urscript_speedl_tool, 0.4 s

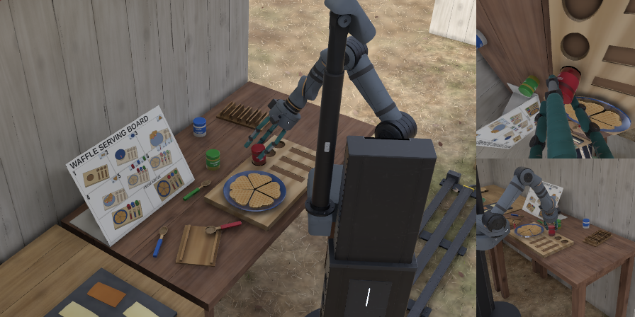R 69 1382 1872, -60 79 -12, 78 61 14, 59. Base. Camera 1468, 0 61 79, 100 0 0

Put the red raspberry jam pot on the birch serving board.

speedl(in_tool([-0.002, 0.003, 0.008, 0.12, 0.00, 0.00]), a=5)
rq_move(144)
set_base([0.000, 0.000, 0.000])
